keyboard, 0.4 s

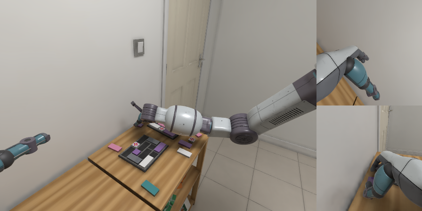R -110 566 857, -52 81 28, 48 0 88, 25, tips 24 27 133, 25 90 135, 9 54 92. L -299 212 239, -5 9 99, 100 -8 6, 119, tips 21 13 152, 30 -130 154, 6 -130 154. Camera 596, 1 46 89, 100 -2 0

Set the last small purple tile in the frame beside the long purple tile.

R> f9 x2 thumb 0 2 0 index 0 -2 0
